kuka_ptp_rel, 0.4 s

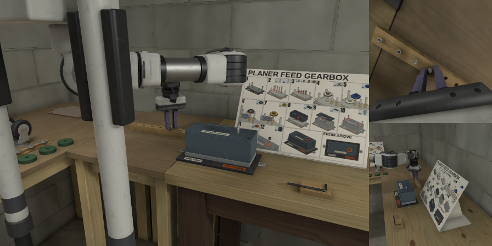R joints 48 88 -97 107 86 -83 12, 718 51 39, 0 1 -100, -75 67 0, 19. Torso joints 640. Base. Camera -237 -459 399, 86 41 -31, 42 -91 -1

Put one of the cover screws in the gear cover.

PTP_REL {A1 0.02, A2 -0.08, A3 -0.13, A4 -0.02, A5 -0.11, A6 0.09, A7 -0.01}
GRIP(0.0)
SET_torso({t1 3.8})
